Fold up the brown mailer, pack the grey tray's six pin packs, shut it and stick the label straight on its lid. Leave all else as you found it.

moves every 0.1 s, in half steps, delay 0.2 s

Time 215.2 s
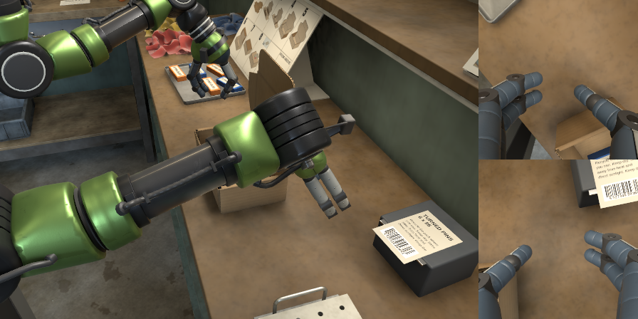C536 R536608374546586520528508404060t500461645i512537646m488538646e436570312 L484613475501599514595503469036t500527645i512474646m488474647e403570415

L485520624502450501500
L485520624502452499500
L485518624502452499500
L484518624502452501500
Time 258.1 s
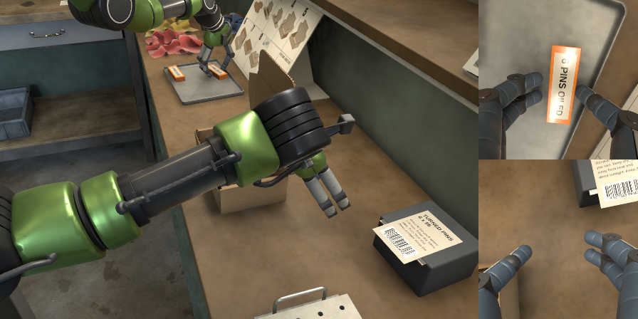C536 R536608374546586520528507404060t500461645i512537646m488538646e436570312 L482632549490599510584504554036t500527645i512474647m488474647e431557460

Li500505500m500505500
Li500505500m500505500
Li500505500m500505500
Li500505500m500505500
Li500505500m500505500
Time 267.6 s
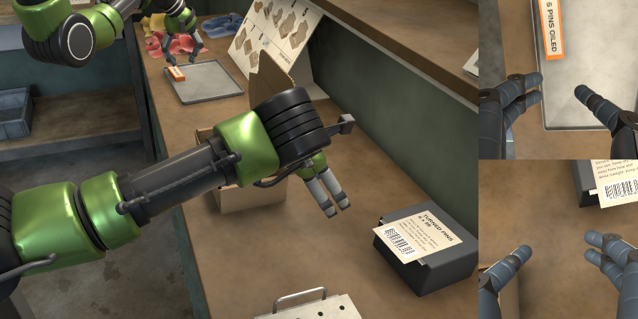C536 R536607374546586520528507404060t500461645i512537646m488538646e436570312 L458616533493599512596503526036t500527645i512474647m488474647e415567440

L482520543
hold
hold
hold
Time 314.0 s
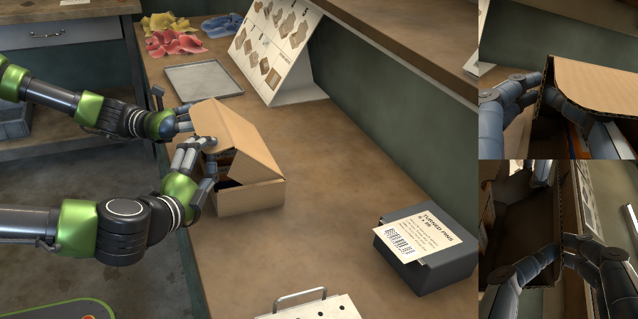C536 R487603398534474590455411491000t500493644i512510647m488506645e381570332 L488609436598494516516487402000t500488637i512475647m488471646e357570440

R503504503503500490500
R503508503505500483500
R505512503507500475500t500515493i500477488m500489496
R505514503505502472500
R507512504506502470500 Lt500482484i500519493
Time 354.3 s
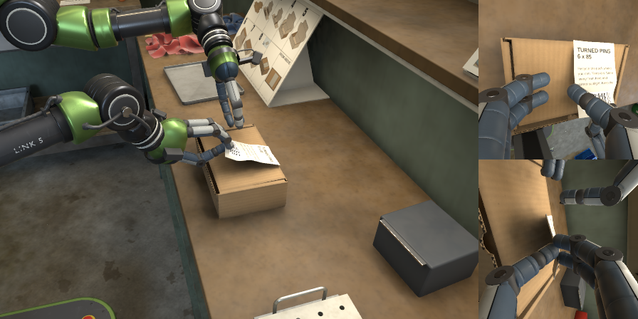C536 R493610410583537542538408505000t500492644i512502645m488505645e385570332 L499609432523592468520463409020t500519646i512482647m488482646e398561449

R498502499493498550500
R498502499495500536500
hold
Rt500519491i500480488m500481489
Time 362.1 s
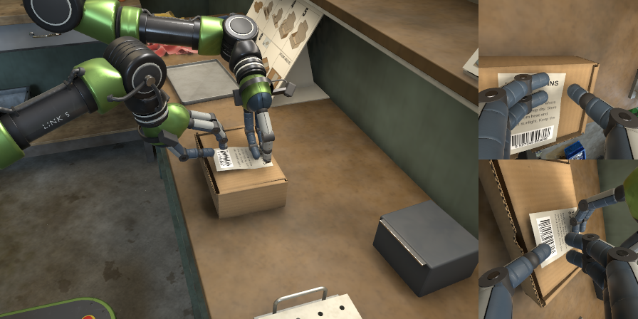C536 R488610410569564535567426505016t500483646i512516646m488516647e393570338 L513616412515591463523460411020t500519646i512481647m488481646e417550444

R489500495
hold
Li500500501m500496503
hold
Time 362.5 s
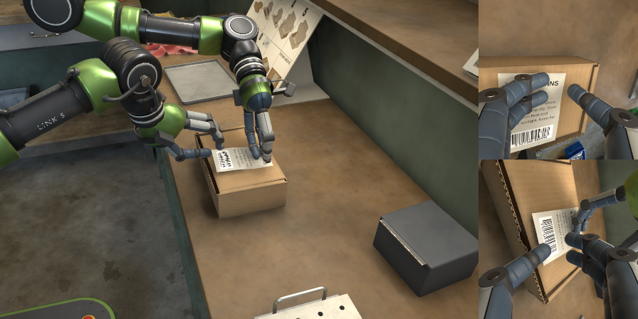C536 R486610409569564535567426505016t500483646i512516646m488516647e392570337 L513616412515591463523460411020t500519646i512481647m488481646e417550444

Lm500496502
hold
Li500499500
R495498497
R477490479 L496504499i500499500
R457480460 Li500499500
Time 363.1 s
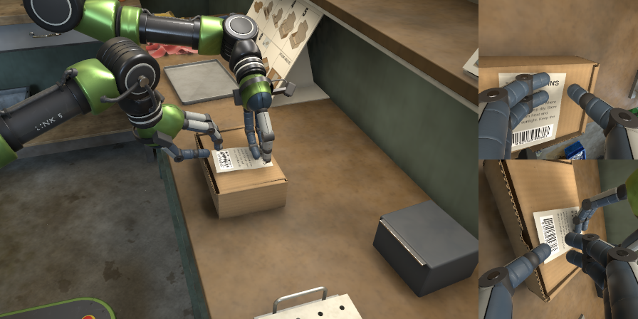C536 R486610409569564535567426505016t500483646i512516646m488516647e391570337 L513616412515592463523460411020t500519646i512482647m488482647e417550444

R446468440 L492502498i500499500
R443460427 L486504496i500499499
R447454420 L481504495
R452454423 L477504494i500501500m500495501
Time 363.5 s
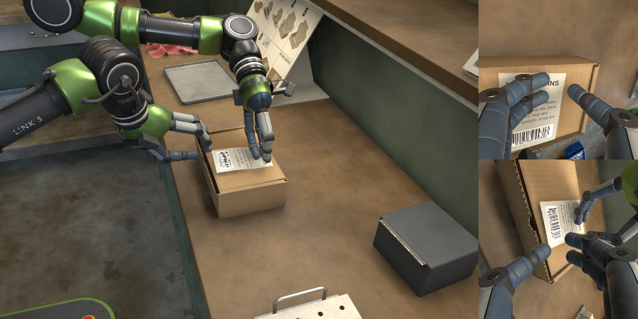C536 R480607403569564535567426505016t500483646i512516646m488516647e386570333 L513616412516591463522460411020t500519646i512482647m488482647e416551444

R465466445 L474504495
R479480470 L476504496
L482502497
hold
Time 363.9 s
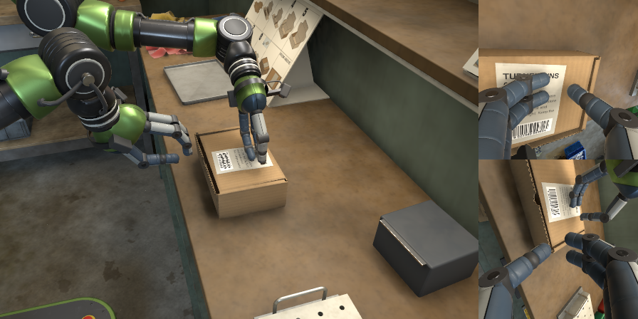C536 R473601392568564535567426505016t500483646i512516646m488516647e376569326 L510616411516591463522460411019t500519646i512482647m488482646e413553443

hold
Li500499500
Lm500494502
hold
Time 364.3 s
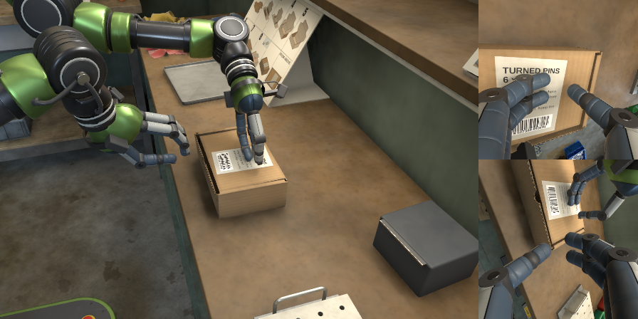C536 R472600391569564535567426505016t500483646i512516646m488516647e375569326 L509616411516591463523460411019t500519646i512483647m488482646e411554443

L493504502499500502500
L491510502499500504500
L489514503498500506500
L483516502498500506500
L476516498
L468514496
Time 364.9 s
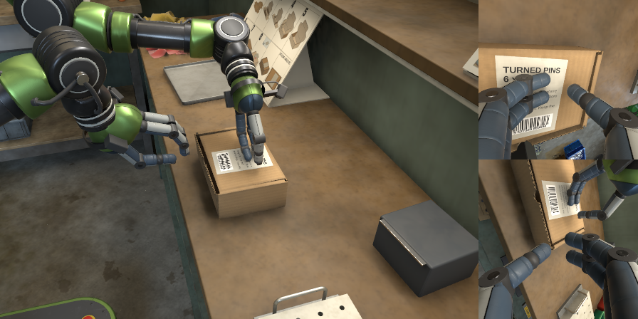C536 R472600391569564535567426505016t500483646i512516646m488516647e375569326 L509616411515591462523460411019t500519646i512483646m488483646e412554443

L465512493i500496502m500491503
L470512494i500495502m500490503
Li500494502m500489503
hold
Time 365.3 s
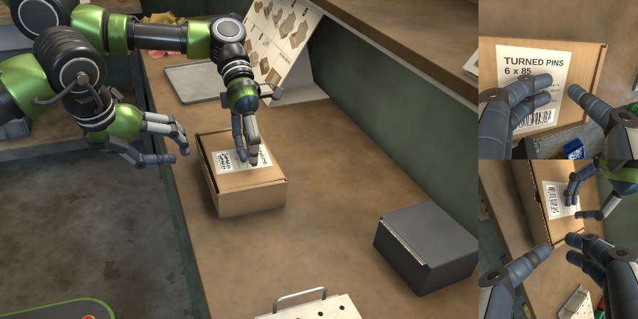C536 R472600391569564535567426505016t500483646i512516646m488516647e375569326 L506617411514591462524460412017t500519646i512485645m488485645e409555443

Li500493503m500488504
Li500492503m500487504
hold
L488512499i500491503m500487504
L478512498m500486504
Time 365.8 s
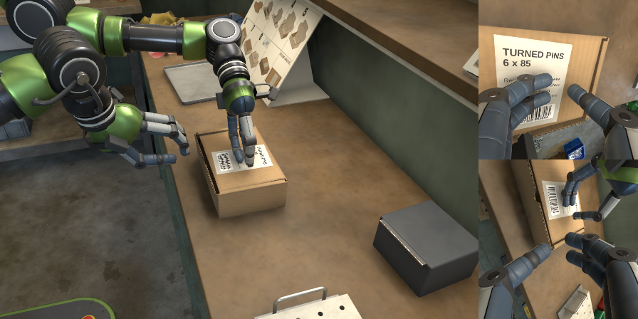C536 R472600391569564535567426505016t500483646i512516646m488516647e375569326 L504617410514591462523460412017t500519646i512485646m488484646e408556443

L466514497i500491503
L453514496i500490503m500486504
L450516495m500485504
L448516492i500490503
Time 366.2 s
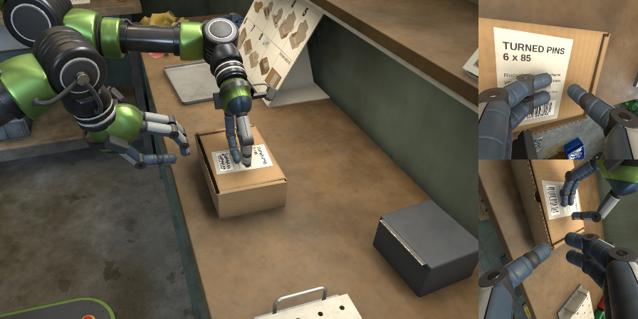C536 R472600391569564535567426505016t500483646i512516646m488516647e375569326 L502617410514591462523460412018t500519646i512484646m488484646e406557443

L450516493i500489503m500485504
L448516492m500485504
L452516493m500485504
L462516496i500489503
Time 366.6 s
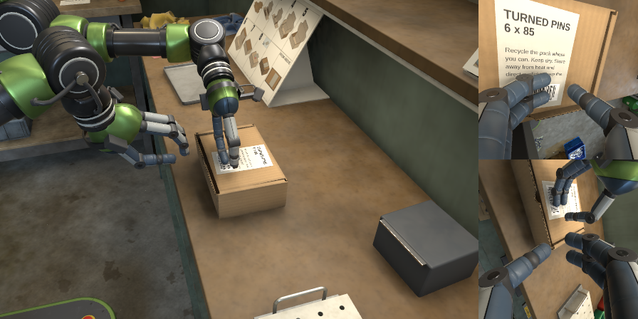C536 R472600391569564535567426505016t500483646i512516646m488516647e375569326 L496617409514591462523460412019t500519646i512483646m488483646e399561442

L474516497m500484504
hold
L486516498i500489503
hold
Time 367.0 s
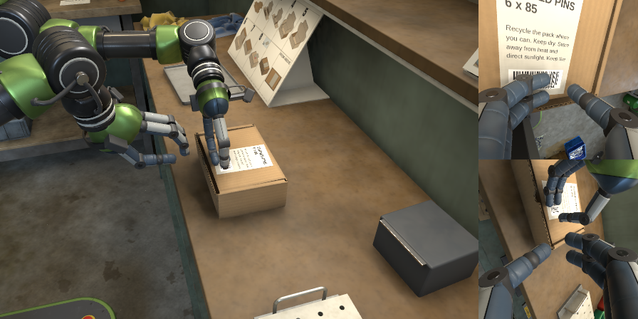C536 R472600391569564535567426505016t500483646i512516646m488516647e375569326 L492617408514591462523460411019t500519646i512483646m488483646e394563442

hold
L488502499
L485484500499500502500
L484462506504500493500m500484503
L482444514509498484500m500487502
L480442522515498473500i500503499m500496500
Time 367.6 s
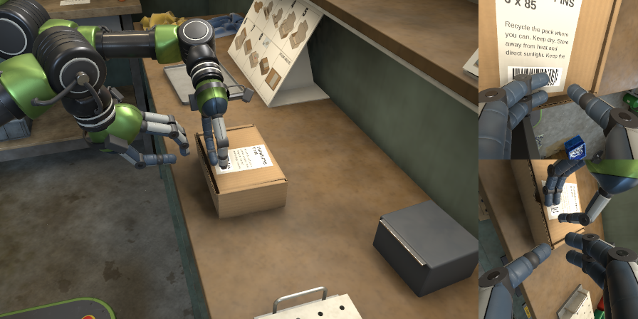C536 R472600391569564535567426505016t500483646i512516646m488516647e375569326 L491616408514592462523460411022t500519646i512479647m488479648e394563442

L474452528519496466500i500508498m500510498
L471464532522496463500i500508498m500513497
L472470536524496463500i500505499m500511498
L472472536524496463500i500503499
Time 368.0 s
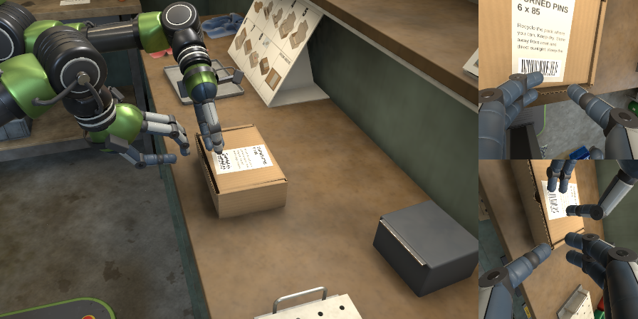C536 R472600391569564535567426505016t500483646i512516646m488516647e375569326 L489608411524592468520463409028t500519646i512476648m488471649e385566441

L472474536524496463500
L472474536525496461500
L472474534524496463500
L479480525518496472500
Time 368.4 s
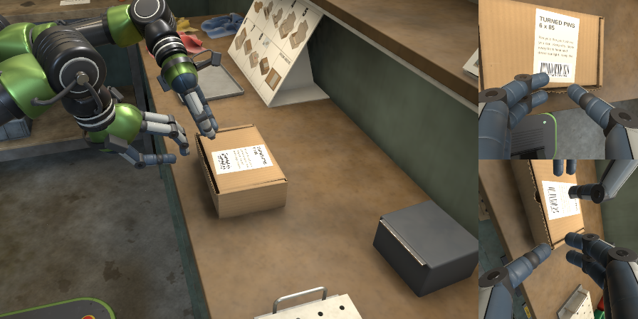C536 R472600391569564535567426505016t500483646i512516646m488516647e375569326 L485604417543588481515472405020t500519646i512482647m488481647e372569441

L488488515510498484500
hold
hold
hold
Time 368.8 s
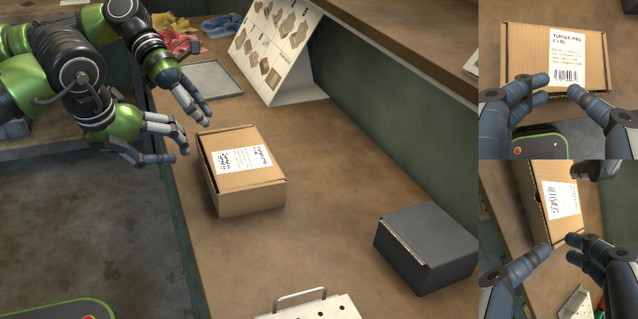C536 R472600391569564535567426505016t500483646i512516646m488516647e375569326 L482600422558581491513480403020t500519646i512482647m488481647e362570440

hold
R494484490t500496500i500504500m500504500 L484488506t500504500i500496500m500497500
R493470481t500487500i500512500m500512500 L470476513t500512500i500488500m500488500
R491458473t500480500i500520500m500520500 L459468520t500520500i500480500m500480500
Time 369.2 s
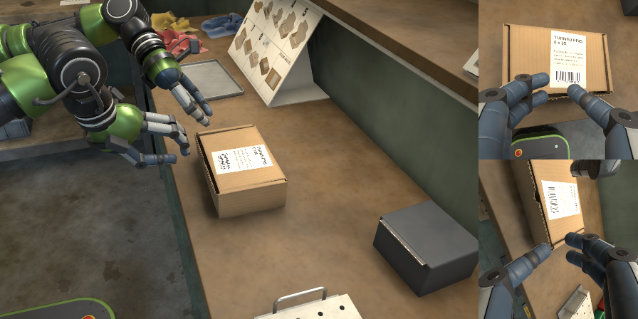C536 R473600391569564535567426505016t500483646i512516646m488516647e375569326 L482600422558581491513480403020t500519646i512482647m488481647e362570440

R489454470t500475500i500525500m500525500 L455464523t500525500i500475500m500475500
R489452470t500479500i500522500m500522500 L454464525t500519500i500481500m500481500
R491454473i500514500 L454464525m500489499
R493466480 L454464525
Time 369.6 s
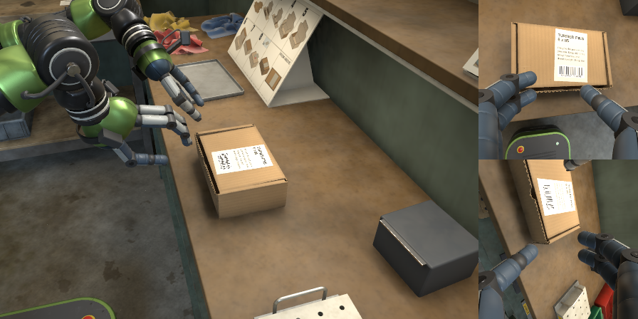C536 R471595388568564535567426505054t500464646i512534647m488534647e374569326 L477596425559581491513480403058t500538646i512463647m488463647e357570440

L456466524
L469474516
hold
hold
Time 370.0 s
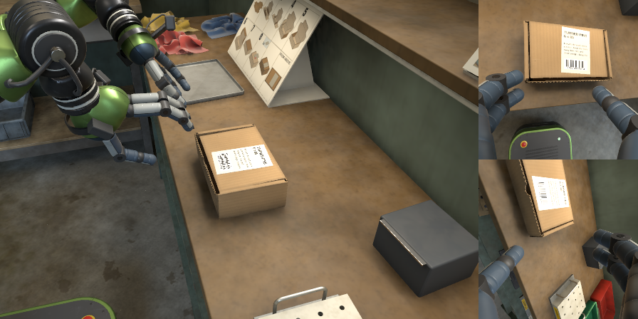C536 R471589384568564535567426504080t500451646i512548647m488548647e373569326 L470591429558581491513480403079t500549646i512453647m488453647e352570439

L496498501
hold
hold
hold
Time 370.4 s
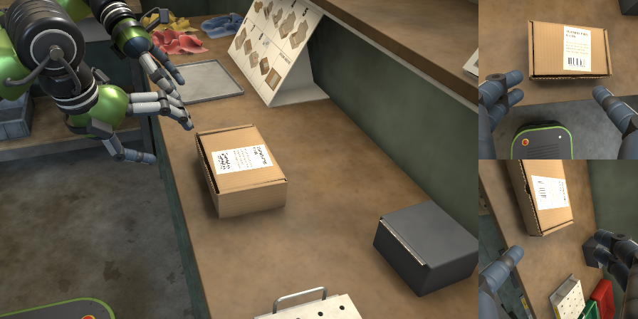C536 R471589384569564535567426505080t500451646i512548647m488548647e373569326 L468589430558581491513480403079t500549646i512453647m488452647e351570439

hold
hold
hold
hold
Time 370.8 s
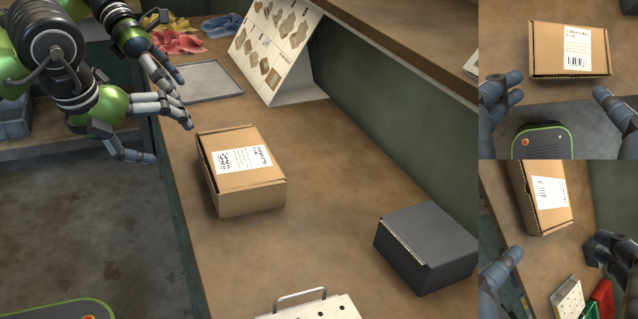C536 R471589384569564535567426505080t500451646i512548647m488548647e373569326 L468589430558581491513480403079t500549646i512453647m488452647e351570439

hold
hold
hold
hold
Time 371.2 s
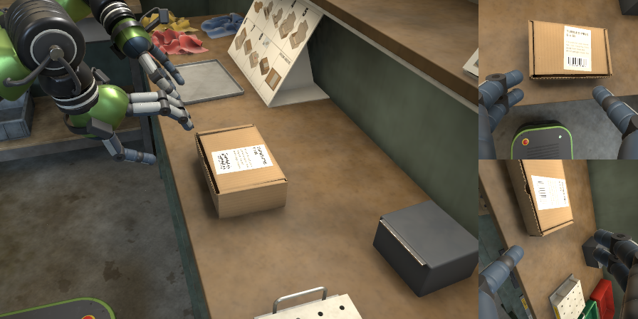C536 R471589384569564535567426505080t500451646i512548647m488548647e373569326 L468589430558581491513480403079t500549646i512453647m488452647e351570439

done
